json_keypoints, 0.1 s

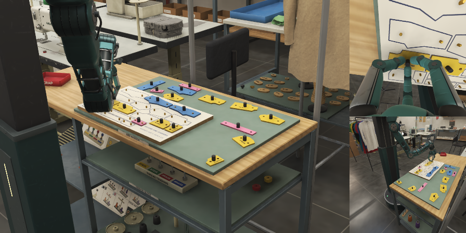R 362 377 48, -1 1 -100, -27 -96 -1, 15, tips 0 -15 152, 13 8 152, -14 8 152. Base. Camera -480 -1097 725, 56 71 -42, 77 -64 -5
{"arm": {"points": [363.3, 376.0, 167.7, 366.8, 393.7, 47.8, 357.6, 360.2, 47.6], "thumb": [0.0, -15.3, 151.9], "index": [13.2, 7.6, 152.2], "middle": [-14.3, 8.3, 152.0]}, "base": [0.0, 0.0, 0.000]}

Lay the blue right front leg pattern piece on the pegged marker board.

{"arm": {"points": [363.3, 376.0, 176.6, 367.9, 397.5, 56.7, 356.6, 356.6, 56.4], "thumb": [0.0, -20.3, 151.9], "index": [17.2, 9.6, 152.2], "middle": [-17.3, 10.3, 152.0]}}
